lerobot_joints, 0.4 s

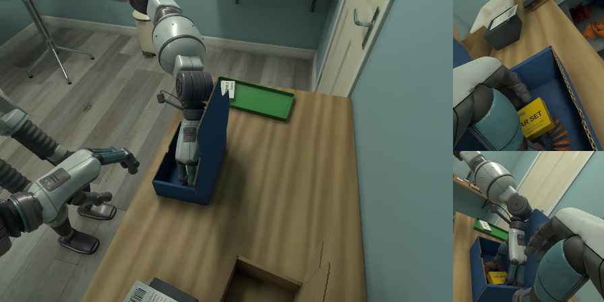R joints 60 74 -52 118 121 -29 -53, 610 -208 1018, 23 45 -86, 40 76 51, 59, tips 21 18 153, 30 98 154, 6 98 155. L joints 87 33 -85 90 85 -46 -30, 710 -27 835, 5 0 -100, -18 98 -1, 76, tips 21 -10 153, 30 -105 155, 6 -108 154. Torso joints 495. Base. Camera 915 -473 1529, -14 61 -78, 97 22 0
{"right_j1.pos": 60.4, "right_j2.pos": 73.7, "right_j3.pos": -52.2, "right_j4.pos": 117.7, "right_j5.pos": 121.3, "right_j6.pos": -28.6, "right_j7.pos": -52.9, "right_grip.pos": 50, "right_thumb_x.pos": 20.9, "right_thumb_y.pos": 18.5, "right_thumb_z.pos": 153.0, "right_index_x.pos": 30.3, "right_index_y.pos": 98.0, "right_index_z.pos": 154.3, "right_middle_x.pos": 5.7, "right_middle_y.pos": 98.1, "right_middle_z.pos": 154.5, "left_j1.pos": 86.9, "left_j2.pos": 32.9, "left_j3.pos": -85.4, "left_j4.pos": 90.1, "left_j5.pos": 85.1, "left_j6.pos": -46.3, "left_j7.pos": -29.9, "left_grip.pos": 64, "left_thumb_x.pos": 21.4, "left_thumb_y.pos": -9.8, "left_thumb_z.pos": 153.2, "left_index_x.pos": 30.1, "left_index_y.pos": -104.7, "left_index_z.pos": 154.8, "left_middle_x.pos": 5.7, "left_middle_y.pos": -108.4, "left_middle_z.pos": 154.4, "t1.pos": 495.3, "forward.pos": 0.0, "left.pos": 0.0, "turn_left.pos": 0.0}

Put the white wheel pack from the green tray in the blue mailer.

{"right_j1.pos": 60.5, "right_j2.pos": 73.7, "right_j3.pos": -52.3, "right_j4.pos": 117.8, "right_j5.pos": 121.1, "right_j6.pos": -28.5, "right_j7.pos": -52.7, "right_grip.pos": 50, "right_thumb_x.pos": 21.0, "right_thumb_y.pos": 18.3, "right_thumb_z.pos": 153.0, "right_index_x.pos": 30.2, "right_index_y.pos": 98.0, "right_index_z.pos": 154.2, "right_middle_x.pos": 5.7, "right_middle_y.pos": 97.8, "right_middle_z.pos": 154.4, "left_j1.pos": 91.0, "left_j2.pos": 37.6, "left_j3.pos": -84.0, "left_j4.pos": 96.9, "left_j5.pos": 87.1, "left_j6.pos": -49.9, "left_j7.pos": -26.9, "left_grip.pos": 63, "left_thumb_x.pos": 21.5, "left_thumb_y.pos": -10.5, "left_thumb_z.pos": 153.3, "left_index_x.pos": 30.0, "left_index_y.pos": -104.4, "left_index_z.pos": 154.8, "left_middle_x.pos": 5.7, "left_middle_y.pos": -105.6, "left_middle_z.pos": 154.4, "t1.pos": 495.5, "forward.pos": 0.1, "left.pos": -0.1, "turn_left.pos": 0.0}
